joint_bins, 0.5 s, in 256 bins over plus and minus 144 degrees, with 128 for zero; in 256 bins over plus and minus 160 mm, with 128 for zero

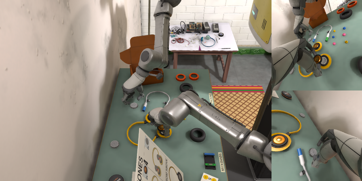R joints 66 28 -108 88 17 -40 91, 622 20 29, 0 0 -100, 87 50 0, 23, tips 15 23 122, 17 78 123, 7 47 80, -11 44 71. L joints 9 40 -34 115 49 -61 -18, 497 198 41, 0 0 -100, -50 87 0, 21, tips 15 -25 122, 18 -75 123, 7 -48 68, -11 -46 60. Torso joints 849. Camera 528 898 887, 7 -74 -67, -100 -3 -6

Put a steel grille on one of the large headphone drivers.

125 126 128 124 127 129 128 42 129 132 128 129 124 128 128 128 128 128 128 128 127 127 127 127 127 130 127 16 127 134 129 127 122 130 128 128 127 128 127 128 128
